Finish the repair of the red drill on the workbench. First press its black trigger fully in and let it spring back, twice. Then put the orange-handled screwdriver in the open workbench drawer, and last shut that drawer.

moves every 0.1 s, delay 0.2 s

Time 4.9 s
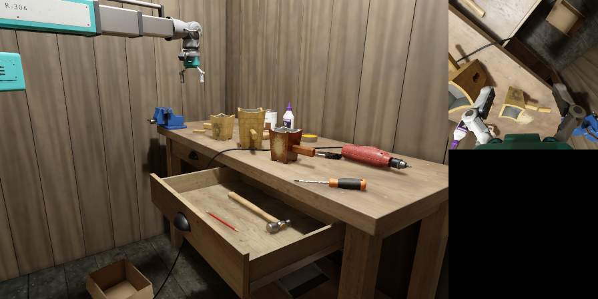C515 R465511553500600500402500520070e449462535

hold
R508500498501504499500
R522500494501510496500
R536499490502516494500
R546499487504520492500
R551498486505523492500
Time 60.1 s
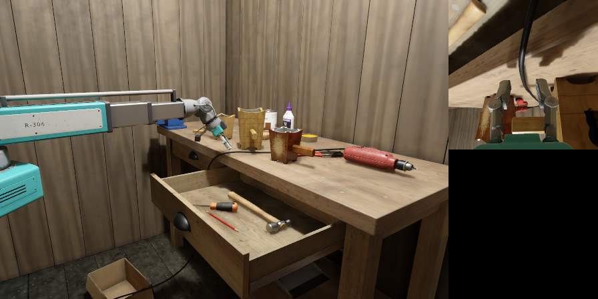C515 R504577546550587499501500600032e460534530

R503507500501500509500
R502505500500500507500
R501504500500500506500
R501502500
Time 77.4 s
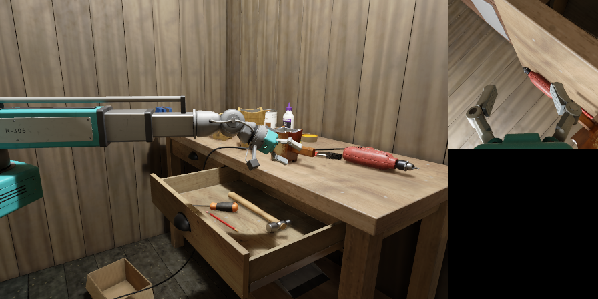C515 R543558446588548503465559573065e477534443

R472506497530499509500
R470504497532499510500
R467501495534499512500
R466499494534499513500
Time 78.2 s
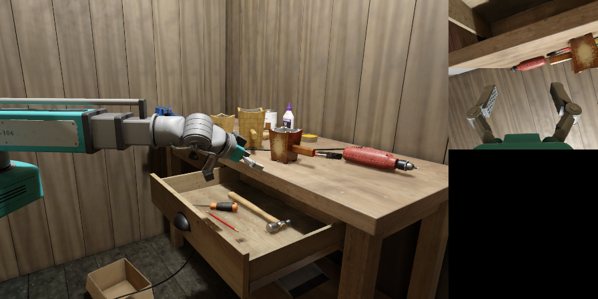C515 R516559440570550551461466586065e457534417

R458491483530501521500
R455491478528501523500
R453491476526501524500
R456492475522501523500
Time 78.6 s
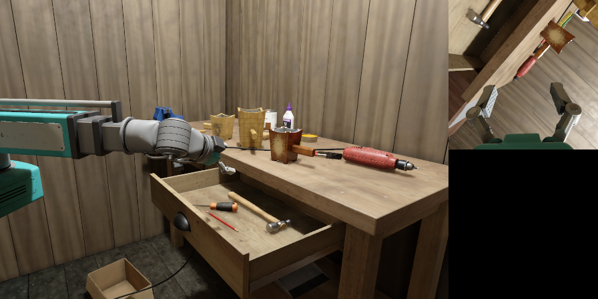C515 R497555433557541571480423560065e445534403

R460494476518501522500
R467495480514501519500
R475496484511501514500
R486498491506500508500
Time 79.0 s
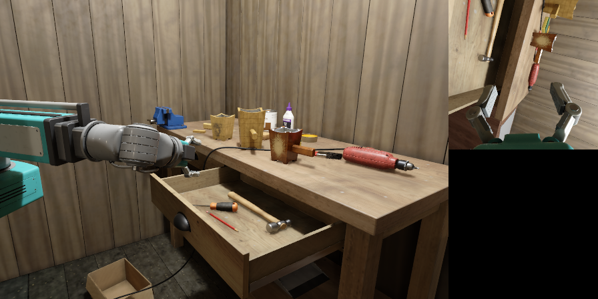C515 R479552423546535582509407535065e434534391

hold
R500500500500500501500
hold
R500500500
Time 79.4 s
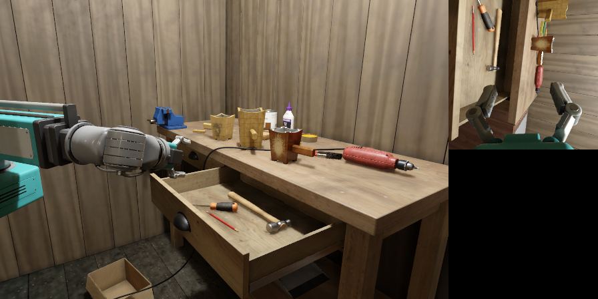C515 R476551420543534583516406530065e432535389

R501503501
R500507500e501506500
R500512500e500511500
R500516500e500516500
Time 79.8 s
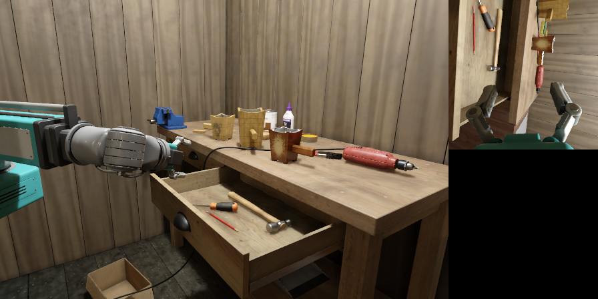C515 R476553420543534583516406530065e432536389

R500521500e501519500
R500525500e501521500
R500528500e501522501
R500527500e501522501
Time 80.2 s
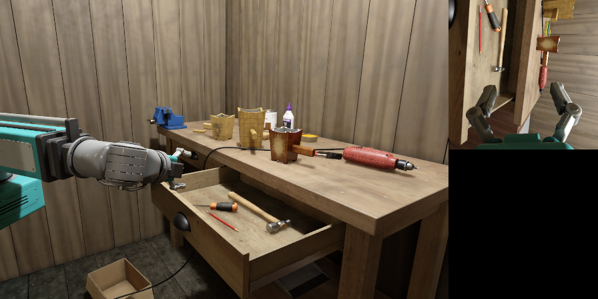C515 R476563420543535583516406531065e432544389

R500526500e501522500
R500525500e501521500
R500526500e501522500
R500525500e501521500
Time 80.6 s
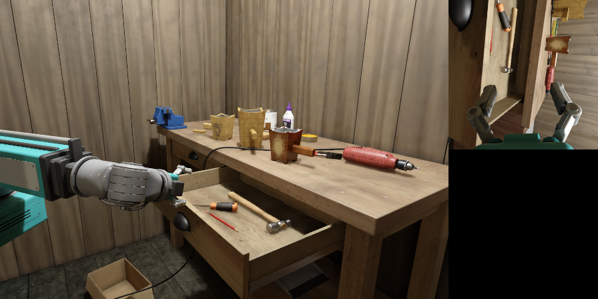C515 R476572420543536583517407532065e432554389

R500525500e501522500
R500524500e501522500
R500524500e500521500
R500525500e501521500
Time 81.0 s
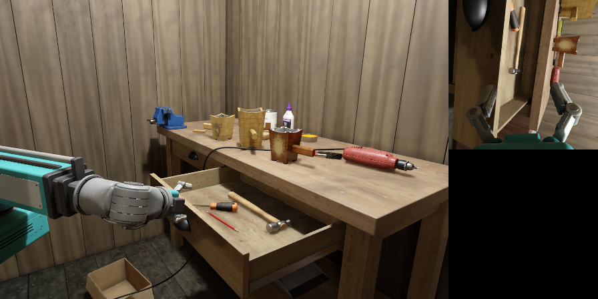C515 R476582420543536583517407532065e432564389

R500525500e501521500
R500525501e501522500
R500524501e500521500
R500525500e501521500
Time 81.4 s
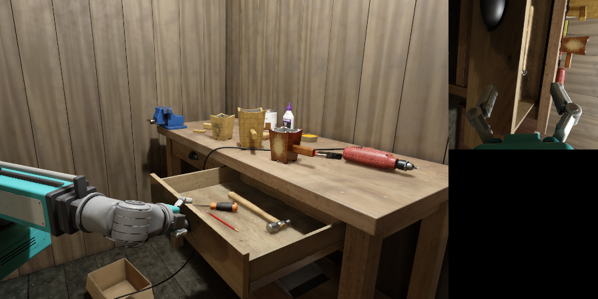C515 R476592420543536583517407532065e432574389

R500525500e501521500
R500525500e501521500
R500523500e500522499
R500518500e500522499
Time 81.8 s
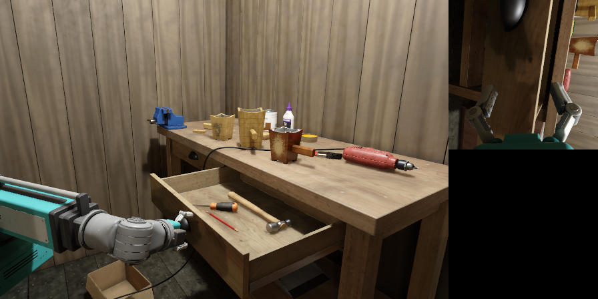C515 R476602420543536583517407532065e432584389

R500513500e500515499
R500506500e500507499
R500501500
hold
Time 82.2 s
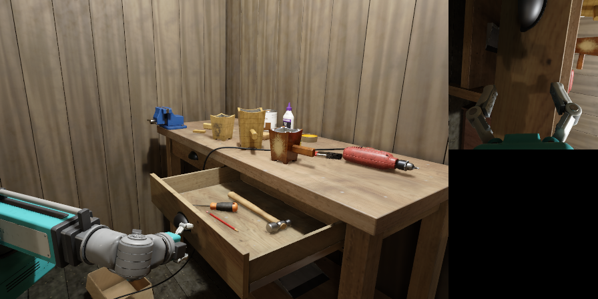C515 R476608420543534583516406530065e432591389

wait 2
R502503502498501501460
R505506504497502502460
R507509505495503503460
R509511506494504504460
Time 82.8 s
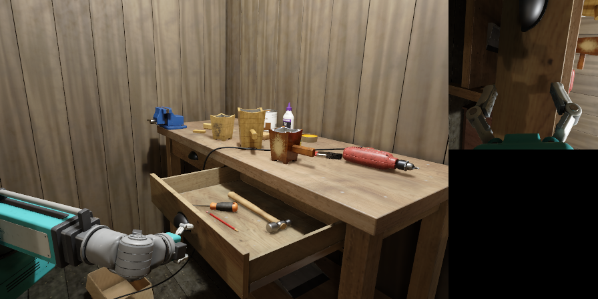C515 R476608421544536582517407532064e432591390

R509510506494504504460
R508509506495504503460
R507509505495504503462
R507508506495503502500
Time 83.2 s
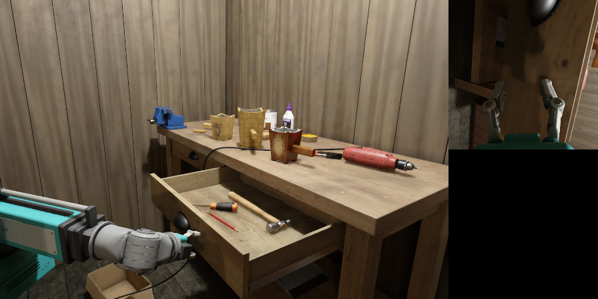C515 R480613423546545577524411538033e434591394

R511504508497503501500
R518502511499504501500
R530502519500505501500
R539501525500506500500
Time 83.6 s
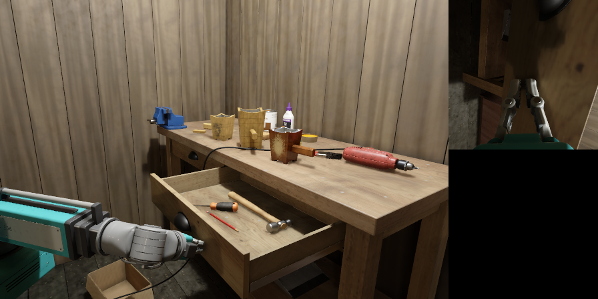C515 R484615426549550571528413541000e437591399

R542501528500507500500
R541500528500508500500
R541500527500508500500
R541500527500507500500
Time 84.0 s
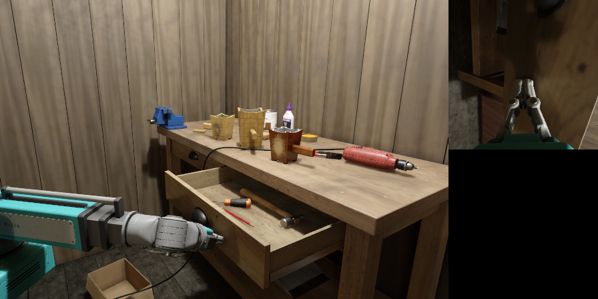C515 R502616439556551565533414538000e450591410

R541500527500507500500
R541500528500507500500
R541499528500507500500
R540499527501507500500
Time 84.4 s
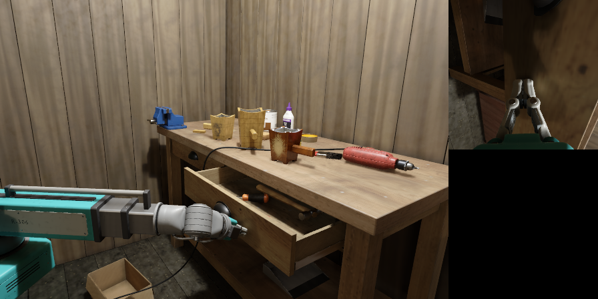C515 R517616449562551559537414535000e464591423

R540499527501507500500
R540499527500507500500
R540500527500505499500
R538499525500504499500
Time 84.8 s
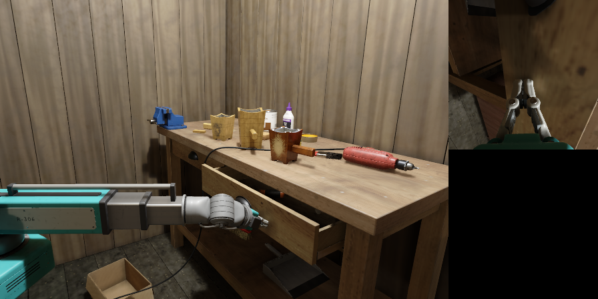C515 R535615461569551552541414530000e479591436

R532499522500503500500
R525499517
R519500513
R515500510
